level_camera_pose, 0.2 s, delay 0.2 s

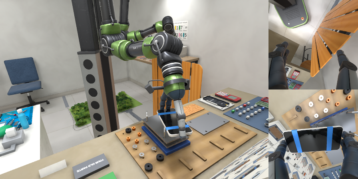R 105 287 436, -1 100 0, -13 0 99, 126, tips 0 -81 142, 12 79 143, -12 80 143. L 269 219 1207, 1 100 0, 58 0 82, 126, tips 0 75 145, 12 -74 147, -12 -74 147. Base. Camera 429, -2 37 93, 100 7 0
R526572359499600500487500599126t500500500i500500500m500500500 L567555552501600500558500582126t500500500i500500500m500500500 B500500500

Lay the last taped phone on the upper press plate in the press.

R528575380500600501458499591126t500517506i500486505m500488505
